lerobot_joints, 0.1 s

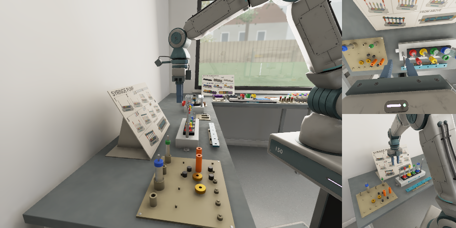R joints 7 26 -24 93 11 64 -15, 528 -222 222, -1 0 -100, -33 -94 0, 35. Torso joints 491. Camera 679 421 338, -17 -95 -26, -98 18 -1
{"j1.pos": 7.5, "j2.pos": 26.0, "j3.pos": -24.2, "j4.pos": 92.9, "j5.pos": 11.4, "j6.pos": 64.1, "j7.pos": -15.0, "grip.pos": 32, "t1.pos": 490.9}

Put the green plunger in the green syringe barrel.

{"j1.pos": 3.7, "j2.pos": 28.4, "j3.pos": -22.7, "j4.pos": 92.5, "j5.pos": 12.1, "j6.pos": 62.0, "j7.pos": -10.3, "grip.pos": 32, "t1.pos": 490.8}
